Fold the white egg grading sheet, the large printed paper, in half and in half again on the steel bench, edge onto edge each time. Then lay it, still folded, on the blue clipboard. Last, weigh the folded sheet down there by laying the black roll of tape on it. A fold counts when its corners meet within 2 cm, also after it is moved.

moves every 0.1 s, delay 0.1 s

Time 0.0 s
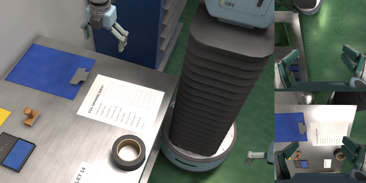C554 R472675424500600500593500463120e489593477 L597705323500600500593500463120e618663377

hold
R500497500 L500497500
R500490500e500491500 L500490500e500491500
R500482500e500482500 L500481500e500482500
R500475500e500476500 L500475500e500476500
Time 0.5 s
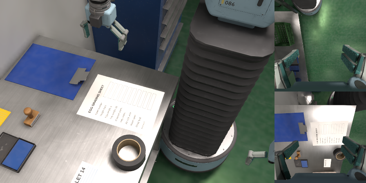C554 R472672424500600500593500463120e489591477 L597702323500600500593500463120e618661377

R501476501e500477500 L501477501e500477500
R501478501e500478500 L501479501e500479500
R500482500e499480499 L500482500e500480501
R500490500e498486498 L500490500e500486501
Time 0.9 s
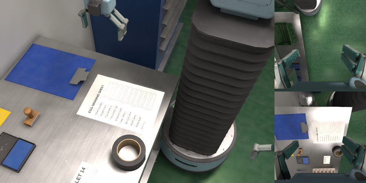C554 R473661425500600500593500463120e489581477 L597691323500600500593500463120e618651377

hold
hold
hold
hold
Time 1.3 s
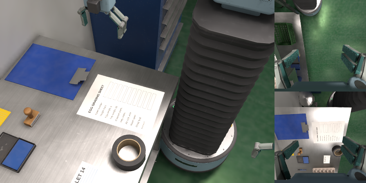C554 R472660425500600500593500463120e489578477 L597690323500600500593500463120e618648377

hold
hold
R498500502
R494502506499499500500
R490505510
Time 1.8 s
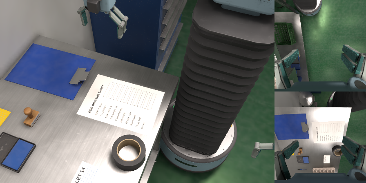C554 R472660425500600500593500463120e488578477 L597690323500600500593500463120e618648377

R486508514499498500500
R483511516499498501500
R481515518498498501500
R480520519498498501500
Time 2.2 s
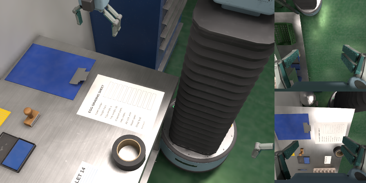C554 R466663430500600498594499466120e483586486 L597690323500600500593500463120e618648377

R481526518498498502500
R482532515498498502500
R485537511498499503500
R490542506498499503500e494567513
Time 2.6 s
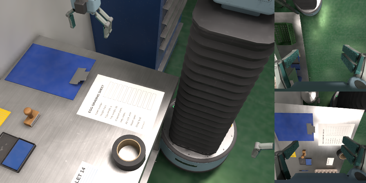C554 R458674437500600493595498469120e476607498 L597690323500600500593500463120e618648377

R495543499498499503500e500565504 Le501500500
R501546493498500503500
R507545485498501503500
R512543478499501503500
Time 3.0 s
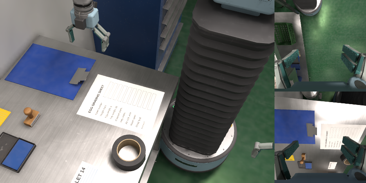C554 R455693437498599488595499470120e475636501 L597690323500600500593500463120e618648377

R517539474500500503500
R522534471501501503500
R527529469
R530523469501501502500
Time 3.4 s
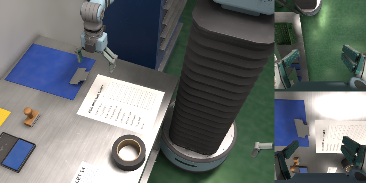C554 R462711427495599488595501469120e485666489 L597690323500600500593500463120e618648377

R531517470501501501500
R531511473501501500500
R529507476502501500500
R525504480
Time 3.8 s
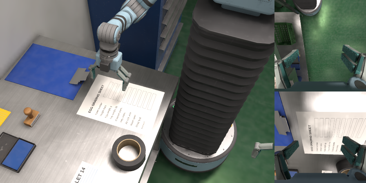C554 R475719414493599490595503468120e499681473 L597690323500600500593500463120e618648377

R521501484501500499500
R515500489
R509500494
hold
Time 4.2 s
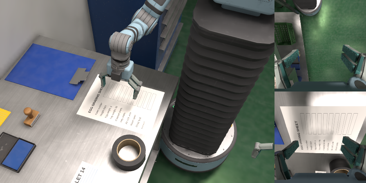C554 R484720406494600493595503468120e507685463 L597690323500600500593500463120e618648377

hold
hold
R500516498503500498494
R500531496505500496490
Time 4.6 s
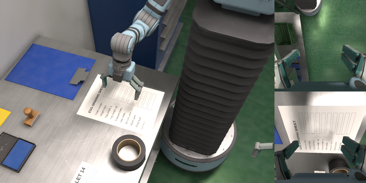C554 R485720406494600492595503468120e508685462 L597690323500600500593500463120e618648377

R500534496505500496500
R500529497504500497500
R500521498
R500514500
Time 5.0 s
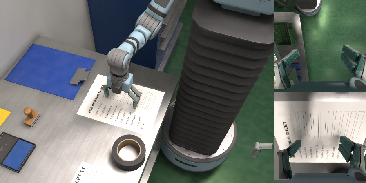C554 R485733404500600500595500468110e511685458 L597690323500600500593500463120e618648377

R500507501
hold
hold
hold
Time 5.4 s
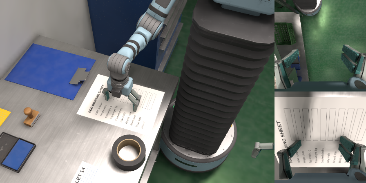C554 R485737404500600500595500468110e512686457 L597690323500600500593500463120e618648377

R500501500500500500490
hold
R500501500
hold
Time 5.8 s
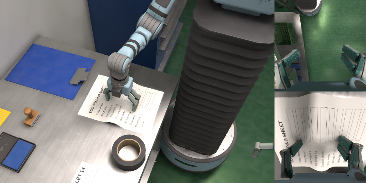C554 R485736404500600500595500468101e512686458 L597690323500600500593500463120e618648377

R500503500500500500490
R500502500
R499502501501500500490
R499502501501500500490
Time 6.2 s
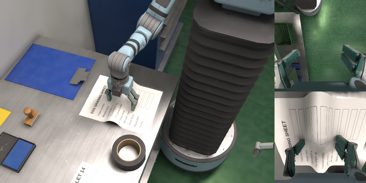C554 R485735404500600499595500468092e512686457 L597690323500600500593500463120e618648377

R499501501500500500490
R499501500500500500490
R499501500500500500490
R500501500500500500490
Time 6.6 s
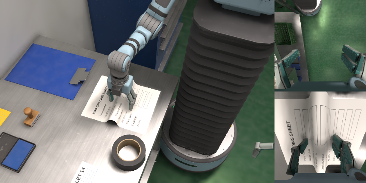C554 R485734404500600500595500468073e511685457 L597690323500600500593500463120e618648377

R500501500500500500490
R500501500500500500490
R500501501500500500491
R500501501
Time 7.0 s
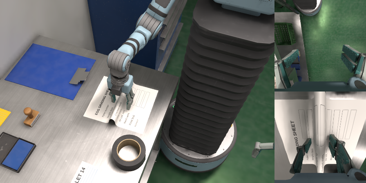C554 R485734404500600500595500468053e511685457 L597690323500600500593500463120e618648377

R499501500
hold
hold
R500497500500500500495
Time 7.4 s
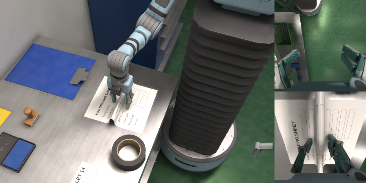C554 R485733404500600500595500468049e511685457 L597690323500600500593500463120e618648377

R500493500500500500490
R500491500
R500490501500500500490
R500489501
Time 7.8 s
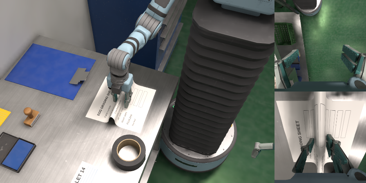C554 R485731404500600500595500468039e511685457 L597690323500600500593500463120e618648377

R500489500501500500490
R500489500501500500490
R500489500500500500490
R500489500498500501491
